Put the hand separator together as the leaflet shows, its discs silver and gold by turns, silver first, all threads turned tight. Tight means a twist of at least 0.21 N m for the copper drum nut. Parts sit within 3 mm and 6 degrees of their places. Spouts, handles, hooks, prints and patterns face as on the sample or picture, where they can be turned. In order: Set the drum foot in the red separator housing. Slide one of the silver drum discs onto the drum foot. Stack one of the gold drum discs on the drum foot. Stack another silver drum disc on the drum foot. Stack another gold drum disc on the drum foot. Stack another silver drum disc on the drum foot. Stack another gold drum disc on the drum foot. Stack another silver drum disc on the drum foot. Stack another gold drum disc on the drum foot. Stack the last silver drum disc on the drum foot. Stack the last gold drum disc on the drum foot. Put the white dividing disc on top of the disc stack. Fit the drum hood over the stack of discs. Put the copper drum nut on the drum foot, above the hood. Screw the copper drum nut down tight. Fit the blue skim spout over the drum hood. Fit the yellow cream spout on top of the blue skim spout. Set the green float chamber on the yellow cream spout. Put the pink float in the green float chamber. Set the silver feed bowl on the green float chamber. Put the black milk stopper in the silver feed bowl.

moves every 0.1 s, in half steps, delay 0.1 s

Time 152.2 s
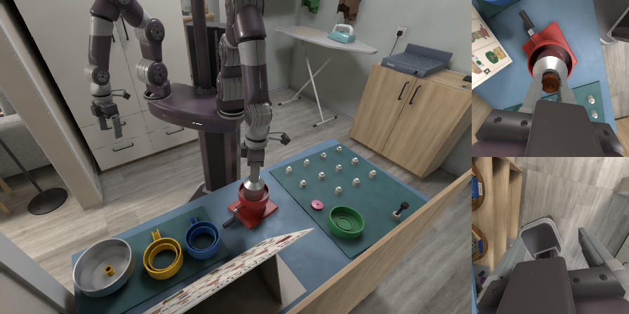C540 R369633448492599488419500559094e397518487 L511638390499600501527499596029e503520423

L501498498497612498500
L501498498497604498500
L501498498498568499500
hold
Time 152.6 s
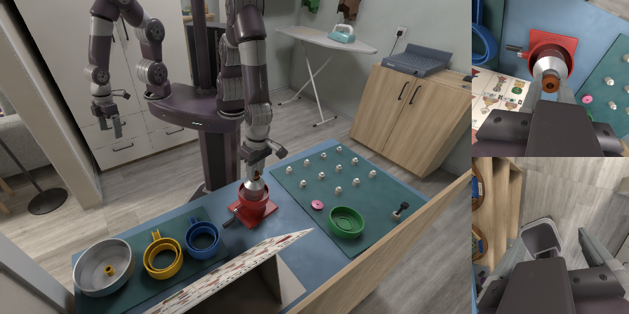C540 R369633448492599488419500559094e397518487 L511638390499600501586500552029e503520423

L501498498498504499500
hold
L501498498498496499511
L501498498498476499500
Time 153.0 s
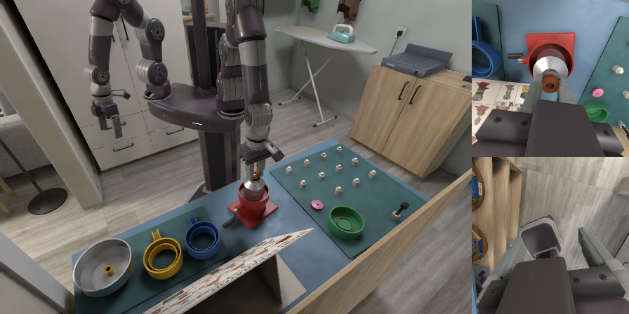C540 R369633448492599488419500559094e397518487 L511638390499600501588500548036e503520423

L500498500498450499500
L499500502498420499500
L500500504500398500500
L501498503500386500500
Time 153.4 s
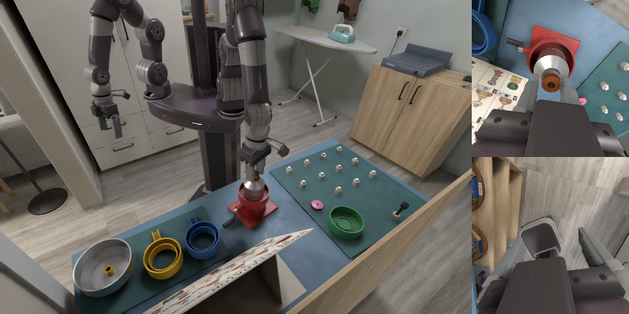C540 R369633448492599488419500559094e397518487 L512638390500600500553500585040e503520423

L499498502500384500500
L499498502500384500500
L499498502499384502500
L501498503499384502500
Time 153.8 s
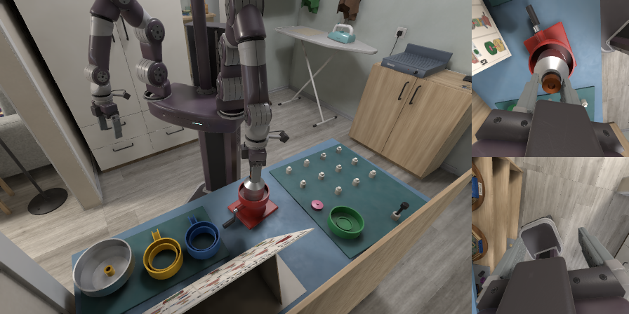C540 R369633448492599488419500559094e397518487 L512638389500600500473500596040e503520424

L501498503500384500500
L499498502500386500500
L500500500500386500500
L500500500499384502500
